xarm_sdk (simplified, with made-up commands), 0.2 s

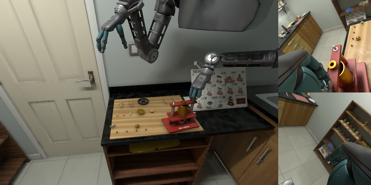R 411 -206 1342, 0 0 -100, 100 0 0, 96, tips 15 -12 123, 21 106 124, 4 106 125, -13 107 122. L 63 28 1058, 0 1 -100, -98 -18 0, 11, tips 15 -33 125, 24 -58 126, 6 -59 126, -10 -40 66. Base. Camera 669 349 1465, -49 -70 -51, -81 58 -2
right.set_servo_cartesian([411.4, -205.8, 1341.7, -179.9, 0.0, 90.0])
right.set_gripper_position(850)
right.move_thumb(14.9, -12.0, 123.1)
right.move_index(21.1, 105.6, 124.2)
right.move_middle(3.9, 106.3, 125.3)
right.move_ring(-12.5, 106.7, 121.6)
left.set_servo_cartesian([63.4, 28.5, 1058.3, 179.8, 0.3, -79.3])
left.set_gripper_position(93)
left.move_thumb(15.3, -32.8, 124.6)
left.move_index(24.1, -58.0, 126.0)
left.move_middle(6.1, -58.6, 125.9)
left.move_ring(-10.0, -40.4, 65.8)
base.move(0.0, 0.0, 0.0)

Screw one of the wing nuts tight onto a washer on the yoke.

right.set_servo_cartesian([411.5, -205.6, 1341.9, -179.9, 0.0, 90.0])
left.set_servo_cartesian([63.9, 28.6, 1058.4, 180.0, -0.1, -109.3])
left.set_gripper_position(0)
left.move_thumb(15.7, -43.3, 121.1)
left.move_index(22.6, -52.1, 123.5)
left.move_middle(6.1, -54.3, 123.3)
left.move_ring(-9.9, -40.4, 64.4)
